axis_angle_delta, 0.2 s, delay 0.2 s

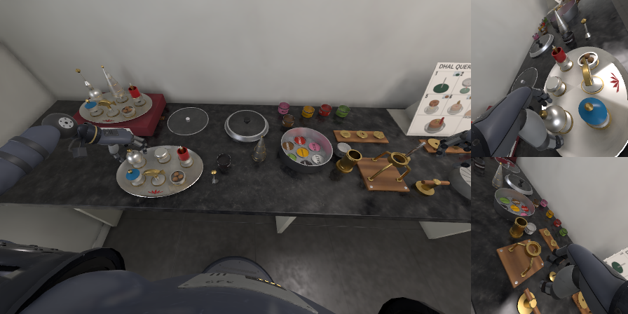R 517 -591 174, 0 0 -100, 82 58 0, 26, tips 15 26 125, 24 68 125, 6 67 126, -10 40 66, -21 39 59. L 468 462 63, 0 1 -100, -67 74 1, 70, tips 15 -4 124, 24 -89 125, 6 -89 125, -10 -40 64, -22 -40 58. Base. Head 8 54. Camera 123 10 603, 58 8 -81, 14 -99 0

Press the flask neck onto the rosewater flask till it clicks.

right position: 0.0 0.0 0.0; thumb: 0.0 -0.1 0.0; middle: 0.0 0.0 0.0; ring: 0.0 0.0 0.0; little: 0.0 0.0 0.0
left position: -0.6 -4.7 5.3; rotation: 0.05 -0.14 -0.99 0.4; gripper: 7.0; thumb: 0.0 0.0 0.0; index: 0.0 0.0 0.0; middle: 0.0 0.0 0.0; ring: 0.0 0.0 0.1; little: 0.1 0.0 0.2
